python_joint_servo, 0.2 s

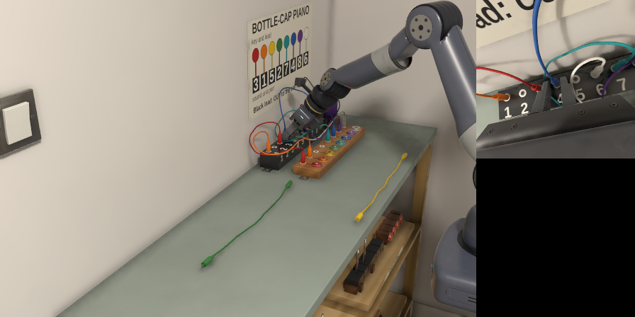R joints 22 42 78 32 26 -46, 665 -192 883, 64 -1 -77, -2 -100 1, 20. Torso joints 398. Base. Camera 30 1211 1467, 46 -80 -40, -87 -49 -2
arm.servo_j([0.389, 0.728, 1.354, 0.553, 0.454, -0.801])
arm.gripper.move(0.020)
torso.move(0.398)
base.move(0.000, 0.000, 0.000)

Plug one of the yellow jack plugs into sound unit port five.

arm.servo_j([0.401, 0.648, 1.390, 0.521, 0.497, -0.771])
